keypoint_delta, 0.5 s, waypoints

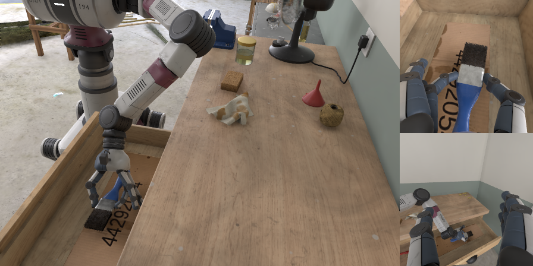R -434 163 770, 80 7 -60, -58 -16 -80, 126, tips 0 -75 145, 23 74 147, 0 74 147, -23 74 147. L -205 708 564, 0 69 -72, -99 9 8, 44, tips 0 40 144, 23 -79 144, 0 -22 146, -23 -86 142. Camera 1486, 4 62 78, 100 -6 0

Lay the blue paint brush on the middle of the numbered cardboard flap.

R500500500 L534532494515498499486501501t500468491i500500500m500541479r500498499
